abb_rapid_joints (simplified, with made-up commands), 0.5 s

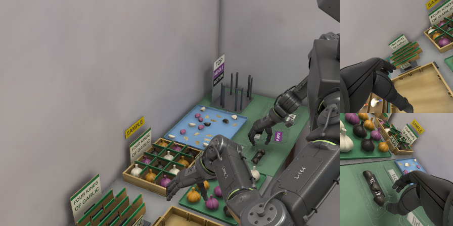R joints -66 64 7 126 -5 -28 64, 248 -347 43, 0 0 -100, 99 11 0, 35, tips 12 16 105, 20 64 106, 6 64 106, -9 34 55, -18 32 50. L joints 56 60 -78 133 30 -78 76, 437 181 198, 0 0 -100, -100 0 0, 81, tips 13 10 103, 18 -89 104, 3 -90 105, -11 -90 102, -24 -88 86. Torso joints 830. Base. Camera 264 1099 1033, 20 -83 -52, -98 -22 -3
T_ROB_R: MoveAbsJ [-65.6,64.3,7.3,126.1,-4.9,-27.6,63.5], v10, fine, tool0;
T_ROB_R: g_MoveTo 35.3;
T_ROB_R: Set_thumb [12.4,15.7,104.6];
T_ROB_R: Set_index [20.3,63.7,105.7];
T_ROB_R: Set_middle [5.7,63.5,105.5];
T_ROB_R: Set_ring [-8.5,33.6,55.3];
T_ROB_R: Set_little [-18.3,32.4,49.6];
T_ROB_L: MoveAbsJ [55.9,59.8,-77.7,132.9,30.2,-77.8,76.0], v10, fine, tool0;
T_ROB_L: g_MoveTo 80.6;
T_ROB_L: Set_thumb [12.7,10.3,103.3];
T_ROB_L: Set_index [17.7,-89.0,104.3];
T_ROB_L: Set_middle [3.4,-89.5,105.2];
T_ROB_L: Set_ring [-10.5,-90.1,102.1];
T_ROB_L: Set_little [-23.6,-87.9,85.7];
Set_torso [829.6];
Set_base [0.0,0.0,0.0];

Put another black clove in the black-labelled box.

T_ROB_R: MoveAbsJ [-66.6,71.2,17.5,112.3,53.2,-11.3,5.3], v200, fine, tool0;
T_ROB_R: g_MoveTo 36.0;
T_ROB_R: Set_thumb [12.4,15.8,104.5];
T_ROB_R: Set_index [20.3,64.0,105.6];
T_ROB_R: Set_middle [5.7,63.8,105.5];
T_ROB_R: Set_ring [-8.6,33.5,55.3];
T_ROB_R: Set_little [-18.1,32.4,49.6];
T_ROB_L: MoveAbsJ [55.9,59.9,-77.7,133.0,30.2,-77.8,76.0], v10, fine, tool0;
